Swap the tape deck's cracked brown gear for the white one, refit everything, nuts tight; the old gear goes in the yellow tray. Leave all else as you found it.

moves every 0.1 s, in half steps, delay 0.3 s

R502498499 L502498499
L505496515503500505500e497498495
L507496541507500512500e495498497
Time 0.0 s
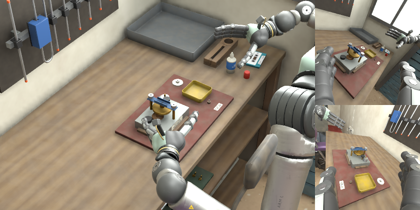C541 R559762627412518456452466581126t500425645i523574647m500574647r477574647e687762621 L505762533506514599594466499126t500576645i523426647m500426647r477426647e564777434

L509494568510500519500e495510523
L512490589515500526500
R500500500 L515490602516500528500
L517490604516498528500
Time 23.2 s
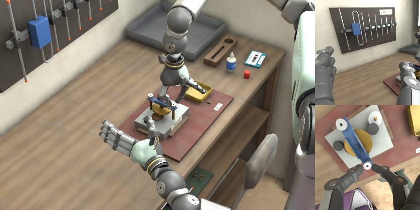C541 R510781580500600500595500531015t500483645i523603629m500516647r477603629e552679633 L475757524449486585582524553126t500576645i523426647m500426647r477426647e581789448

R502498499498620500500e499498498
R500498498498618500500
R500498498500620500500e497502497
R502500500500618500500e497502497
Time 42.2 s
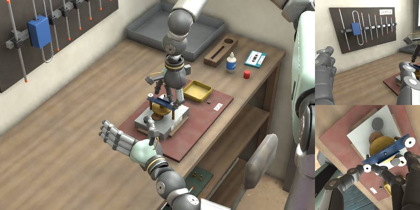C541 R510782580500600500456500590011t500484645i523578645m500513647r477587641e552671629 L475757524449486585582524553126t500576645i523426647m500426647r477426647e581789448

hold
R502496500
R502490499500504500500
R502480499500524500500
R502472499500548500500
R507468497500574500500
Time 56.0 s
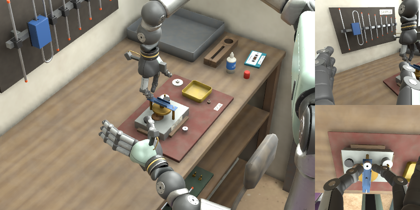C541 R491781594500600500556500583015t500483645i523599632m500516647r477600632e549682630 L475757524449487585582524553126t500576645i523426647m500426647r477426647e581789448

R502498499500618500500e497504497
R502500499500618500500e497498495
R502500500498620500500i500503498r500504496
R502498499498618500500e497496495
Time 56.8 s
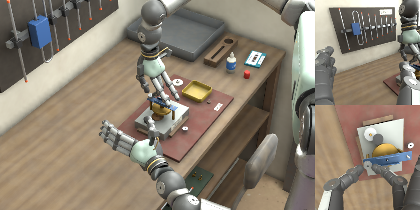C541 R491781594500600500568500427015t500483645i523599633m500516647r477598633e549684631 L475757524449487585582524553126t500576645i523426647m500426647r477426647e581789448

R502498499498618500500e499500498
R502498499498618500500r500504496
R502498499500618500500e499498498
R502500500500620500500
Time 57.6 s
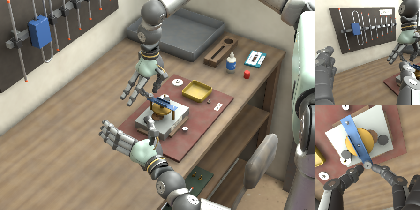C541 R491781593500600500413500450015t500483645i523603629m500516647r477598633e549685631 L475757524449486585582524553126t500576645i523426647m500426647r477426647e581789448

R502498500500568500500r500504496
R502498500500526500500
Rr500504496
hold
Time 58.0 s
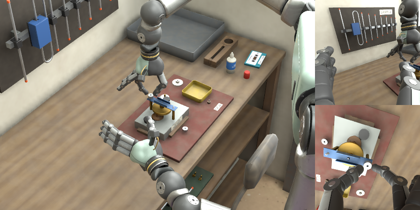C541 R491781593500600500408500540015t500483645i523603629m500516647r477599633e549687632 L475757524449486585582524553126t500576645i523426647m500426647r477426647e581789448

Rt500501501m500498500
R502504499t500504501m500494500
R501508496500492500500t500504500e495500495
R501506496500450500500t500506500m500494500e496492493
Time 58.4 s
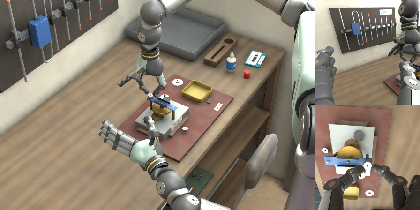C541 R491781593500600500410500544015t500483645i523603629m500516647r477598633e549687632 L475757524449486585582524553126t500576645i523426647m500426647r477426647e581789448

R502502499500406500500t500501499m500498499
R504502499500386500500t500505498i500498502m500491497r500504497e498482491
R502502499500380500500t500506498i500496503m500490496r500502499
R502502499500380500500t500506498i500495504r500500499e497478487
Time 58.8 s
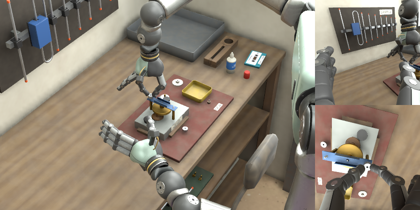C541 R491782593500600500402500521008t500486645i523603629m500512647r477598633e549686631 L475757524449487585582524553126t500576645i523426647m500426647r477426647e582788448

R504502499500382500500i500495504r500498502
R504504499502380500500t500505498i500496503m500492497r500498502
R504504501502380500500t500505498i500496503m500491496r500499501e495476485
R504504501500380500500t500505498i500495504m500490496r500499501
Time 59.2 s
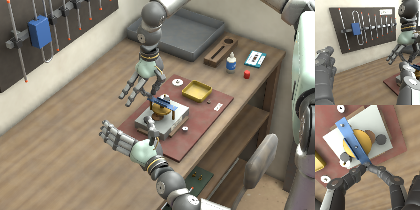C541 R490782593500600500429500430002t500489644i523598632m500509646r477597634e549680629 L475757524449486585582524553126t500576645i523426647m500426647r477426647e581789448

R504504501500380500500t500506498i500495504m500488495r500497502
R502504500500382500500t500507497i500494504m500487494r500497502e496494491
R502504500502382500500t500508497i500493504m500486493r500497502
R500504500502382500500i500493504m500485493r500495503e497504497
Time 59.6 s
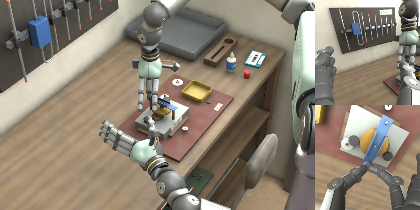C541 R491782593500600500510500401001t500490644i523593636m500508646r477595636e549675627 L475757524449486585582524553126t500576645i523426647m500426647r477426647e581788448

R500504500500380500500t500509496i500494504m500484492r500494504
R500504500500382500500t500510496i500494503m500483492r500493504e496506499
R500504500500382500500i500494503r500494504e496510501
R499504498500382500500i500494503r500495503
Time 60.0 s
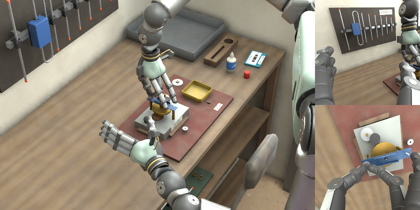C541 R491782593500600500584500445000t500490644i523586641m500508646r477590639e549674626 L475757524449486585582524553126t500576645i523426647m500426647r477426647e581789448

R499506498500380502500m500483491r500495502e497504497
R501506496500380502500r500498501e498506500
R501506496500380500500r500498501e498510501
R501506494500382500500r500497501
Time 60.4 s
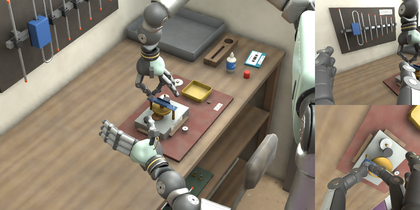C541 R491781594500600500598499519000t500491644i523580644m500509646r477584643e548674626 L475757525449486585582524553126t500576645i523426647m500426647r477426647e581788448

R501506494500380500500e496506499
R503506495500380500500
R503506495500380500500r500498501e498508501
R503506495500380500500
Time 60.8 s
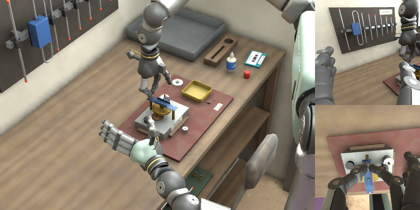C541 R491781594500600500547500588000t500491644i523578645m500509646r477580644e548674626 L475757525449487585582524553126t500576645i523426647m500426647r477426647e581789448

R503504497500388500500t500508496r500499500
R505500497500430500500t500504497i500506497m500487494r500506497
R505494497498482500500t500497500i500515491m500498498r500514492
R505494497498544500500t500492501i500518489m500505500r500519489
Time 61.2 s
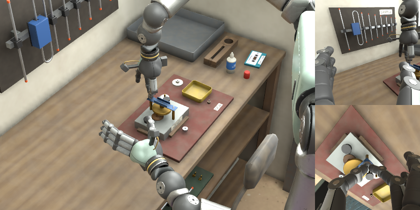C541 R490781593500600501462499592000t500492644i523578645m500510646r477578645e548674626 L475757525449487585582524553126t500576645i523426647m500426647r477426647e581788448

R503494497498594500500t500491502i500517489m500507501r500518488e498532516
R502496499500616500500i500513491r500513490e497544520
R502500500500618500500t500496501
R502500500500620500500m500501500
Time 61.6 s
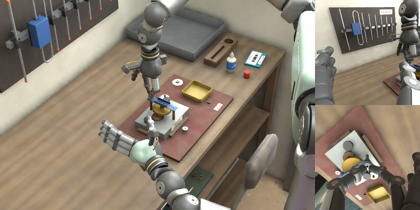C541 R491781593500600500466500594005t500488644i523593637m500511645r477592637e549673626 L475757524449486585582524553126t500576645i523426647m500426647r477426647e581788448

R502498500500618500500e497516503
R502498499500618500500i500502498
R502498499498618500500
R502500499498618500500
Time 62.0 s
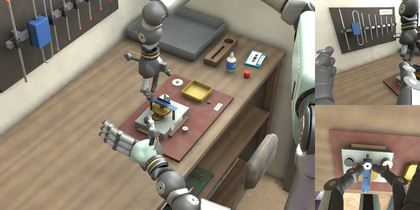C541 R491781593500600500562500579015t500483645i523601631m500516646r477602629e549681630 L475757524449487585582524553126t500576645i523426647m500426647r477426647e581789448

R500498500500618500500e496510499
R502498500500618500500e496494493
R502498499500618500500e497496495
R502498499498618500500e495502495
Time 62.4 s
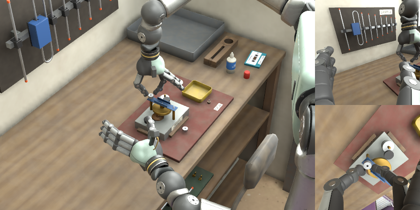C541 R491781593500600500599500512015t500483645i523601631m500516646r477602629e549685631 L475757524449487585582524553126t500576645i523426647m500426647r477426647e581789448

R502500499498620500500e497498495
R502498500500618500500
R502498500500618500500e495502495
R502498500498618500500e497502497
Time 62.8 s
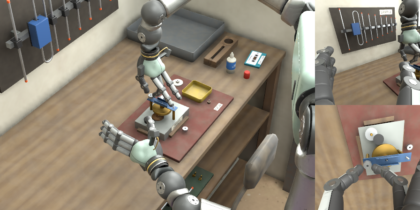C541 R491781593500600500563500422015t500483645i523601631m500516646r477602629e549684631 L475757524449487585582524553126t500576645i523426647m500426647r477426647e581789448

R502498499498618500500e497496495
R502500499500618500500
R502498499500618500500e495502495
R502498500498620500500e497496495
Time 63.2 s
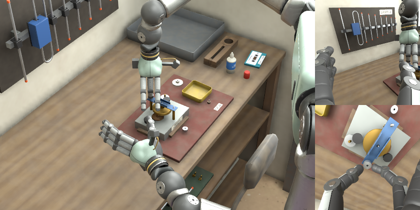C541 R491781593500600500490500401015t500483645i523601631m500516646r477602629e549684631 L475757524449486585582524553126t500576645i523426647m500426647r477426647e581788448

R502496499498618500500e499498498
R502498499500618500500e499498498
R502500500500618500500
R502498500500620500500e497520503
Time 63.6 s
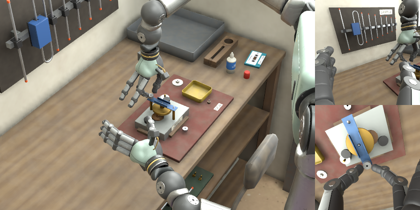C541 R491781593500600500416500446015t500483645i523601631m500516646r477602629e549684631 L475757524449486585582524553126t500576645i523426647m500426647r477426647e581788448

R502500500500610500500
R502498499500570500500
R502498499500524500500
hold
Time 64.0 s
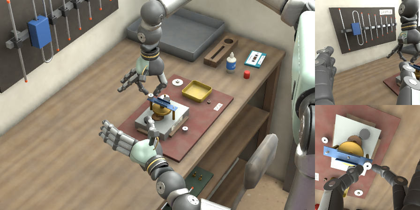C541 R491781593500600500405500531015t500483645i523601631m500516646r477602629e549686632 L475757524449486585582524553126t500576645i523426647m500426647r477426647e581788448

hold
R502506499t500502500i500502498m500499500e497496495
R502510499500492500500t500505500m500496500e496486491
R502506499500450500500e496478489
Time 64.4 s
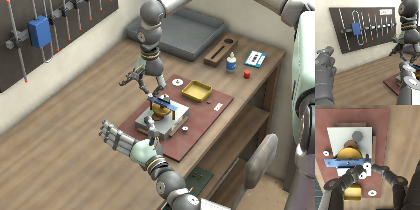C541 R491781593500600500413500550015t500483645i523601631m500516646r477602629e549688632 L475757524449486585582524553126t500576645i523426647m500426647r477426647e582788448

R502500499500404500500t500501500m500495500e498474489
R502500500500384500500t500504498i500501499m500494497r500499501
R502500500500382500500t500505497i500499500m500492496r500498502
R502502499500382500500t500507497i500498501m500491496r500497503
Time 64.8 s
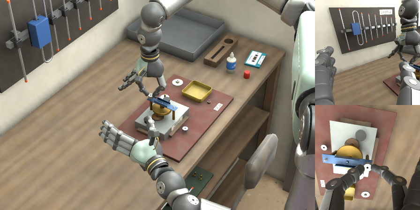C541 R491782593500600500404500526012t500485645i523601631m500514647r477602629e548685631 L475757524449486585582524553126t500576645i523426647m500426647r477426647e582788448

R502500499500380502500i500498501r500496504
R502500500500382502500m500492498r500495504e497478487
R502500500502382500500i500502498r500494505
R502500499502382500500
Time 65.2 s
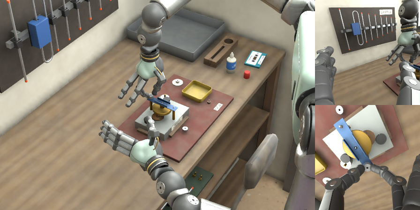C541 R491782593500600500419500441009t500486644i523596635m500513646r477600631e548681629 L475757524449486585582524553126t500576645i523426647m500426647r477426647e581789448

R502502499500382500500e496476481
R502502500500382500500
R502502500502384500500e497500495
R502504500500386500500
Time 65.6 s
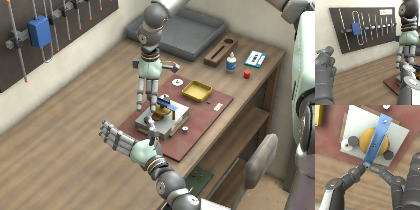C541 R491782593500600500495500400006t500487644i523593637m500511646r477595636e548675627 L475757524449486585582524553126t500576645i523426647m500426647r477426647e582788448

R502506500500388500500e498508501
R502504500500386500500t500504499i500503497m500492497e496508499
R502506500500386500500t500504499i500502498m500491496r500499501e496510501
R502506500502388500500
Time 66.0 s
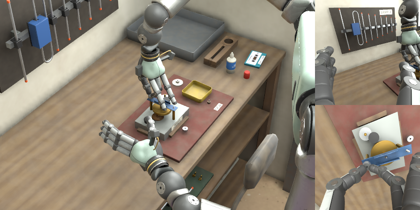C541 R491782593500600500580500439003t500490643i523592638m500510646r477594636e548673625 L475757524449486585582524553126t500576645i523426647m500426647r477426647e581789448

R500506500502386500500t500505498i500502499m500489495r500498501e495506497
R500506500500388500500
R500506500500388500500t500506498i500501499m500486494r500499501e498508501
R500506500500386502500t500507498m500485494r500495503e498510501
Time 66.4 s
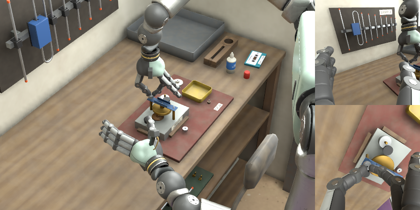C541 R491782593500600500599500510002t500491643i523590639m500510645r477594637e548672625 L475757524449486585582524553126t500576645i523426647m500426647r477426647e581788448

R500506500500386500500t500508497i500498502m500484493r500494504e498508501
R500506498500386500500i500495503r500495503e496508499
R500506498500386500500r500495503
R500506498500384502500i500498501
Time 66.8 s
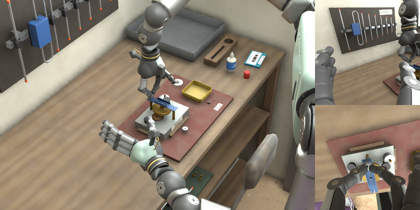C541 R491782593500600500558500582001t500491643i523591638m500510645r477590639e548673625 L475757524449486585582524553126t500576645i523426647m500426647r477426647e581789448

R500506498500382502500
R501504496500402500500t500507497i500503498
R501498496500448500500t500502499i500511493m500491496r500506496e497498495
R501496496500502500500t500495501i500517488m500501500r500511493e499520514
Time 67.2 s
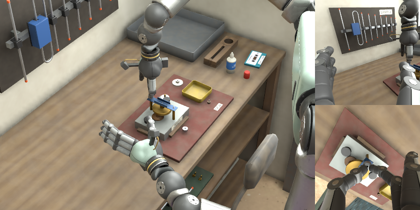C541 R491781593500600500475500597001t500491643i523583644m500510645r477585642e548671624 L475757524449486585582524553126t500576645i523426647m500426647r477426647e581789448

R501496496500562502500t500492502i500516489m500505501r500512492e500544529
R503496497500604502500t500490502i500509493m500506501r500511492
R504496501500620500500t500494502i500505496r500507494
R502496500500618500500t500497501i500505496r500506494
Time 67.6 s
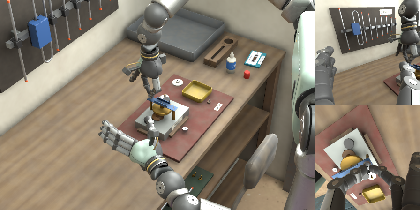C541 R490781593500600500461500592005t500489643i523596635m500511646r477593637e549673625 L475757524449487585582524553126t500576645i523426647m500426647r477426647e581788448

R502500499498618500500m500501500r500504496
R500500500498618500500e497522505
R500498500500618500500
R502498499500620500500r500501499
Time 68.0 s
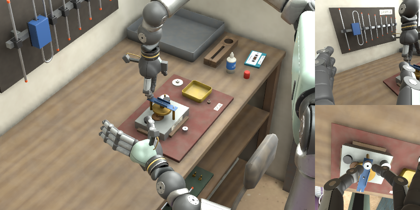C541 R491781593500600500539500592015t500483645i523601630m500516646r477600631e549678628 L475757524449486585582524553126t500576645i523426647m500426647r477426647e581789448

R502498499500618500500
R502498500500618500500e496510499
R502498500498620500500e497496495
R502498499498618500500
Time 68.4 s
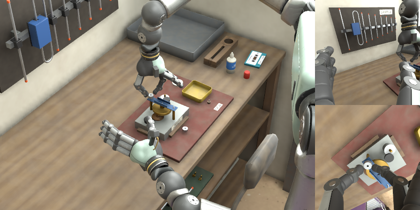C541 R491781593500600500599500517015t500483645i523602630m500516646r477602629e549684631 L475757524449486585582524553126t500576645i523426647m500426647r477426647e581789448

R502500499500620500500e496510499
R502500500500620498500e496494493
R502498499498620500500
R502498499500620500500e499500498
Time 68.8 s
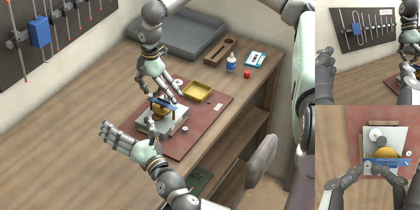C541 R491781593500600500575500433015t500483645i523602630m500516646r477602629e549685631 L475757524449486585582524553126t500576645i523426647m500426647r477426647e581788448

R502500500500618500500e497498495
R500496498500618500500e497502497
R502498499498620500500e497502497
R502498500498618500500e500500500
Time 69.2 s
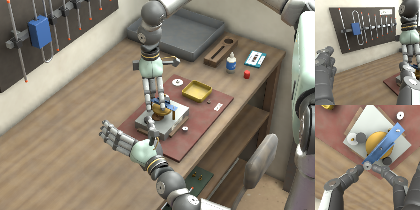C541 R491781593500600500506500400015t500483645i523602630m500516646r477602629e549685631 L475757524449487585582524553126t500576645i523426647m500426647r477426647e581789448

R502498500500620500500e499498498
R504498501500620500500e497504497
R502498499500618500500e499498498
R502500499498620500500e499500498
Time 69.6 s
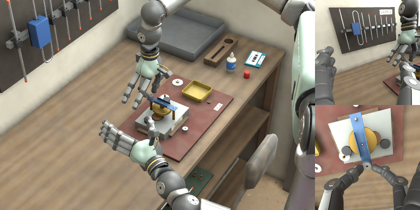C541 R491781593500600500425500434015t500483645i523602630m500516646r477602629e549684631 L475757524449487585582524553126t500576645i523426647m500426647r477426647e581789448

R502498499500620500500
R502498500500602500500
R502498500500552500500
R502498499500514500500
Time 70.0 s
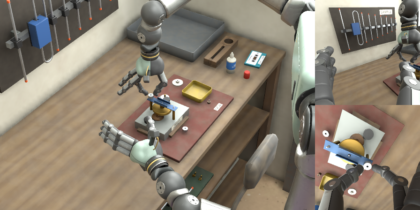C541 R491781593500600500404500529015t500483645i523602630m500516646r477602629e549685631 L475757524449486585582524553126t500576645i523426647m500426647r477426647e581789448

hold
hold
R500504498t500503500m500498500
R500510498500492502500t500505500m500496500
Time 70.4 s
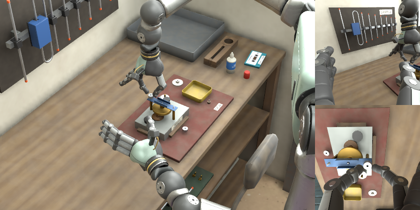C541 R491781593500600500413500550015t500483645i523602630m500516646r477602629e549687632 L475757524449487585582524553126t500576645i523426647m500426647r477426647e581789448

R500508498500450502500t500505500e496492493
R502502499500406500500t500501500m500501500e494482488
R502500499502386500500t500505498i500500499m500493497r500499501
R502500500502380500500i500498502m500491496r500498502e498478489
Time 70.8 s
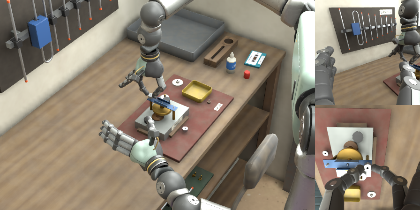C541 R491782593500600500410500544012t500485645i523602630m500515646r477602629e549687632 L475757524449487585582524553126t500576645i523426647m500426647r477426647e581789448

R501500502500380500500i500497502r500497503
R500500502500378500500t500505498i500498501m500494498r500496504
R500500502500380500500i500499501r500495504e495476485
R500500502500382502500i500495503m500496499r500494505
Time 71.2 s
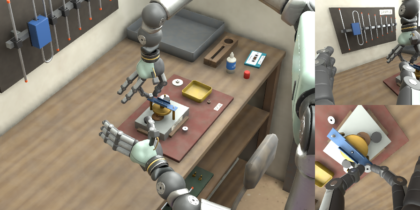C541 R491782592500600500408500462010t500485645i523599633m500513645r477601630e548683630 L475757524449486585582524553126t500576645i523426647m500426647r477426647e581789448

R498500500500382502500i500495504e497476485
R498500500501380502500i500497502r500496503
R499500498501382502500t500506498i500498501
R497502495500384500500e494492488
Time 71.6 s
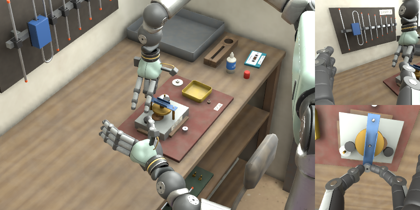C541 R491782593500600500473500404009t500485645i523595635m500512645r477596635e548678628 L475757524449486585582524553126t500576645i523426647m500426647r477426647e581788448

R497502495500386500500
R499500494500386500500e497500495
R499500494500384500500
R499502494500386500500e498504500
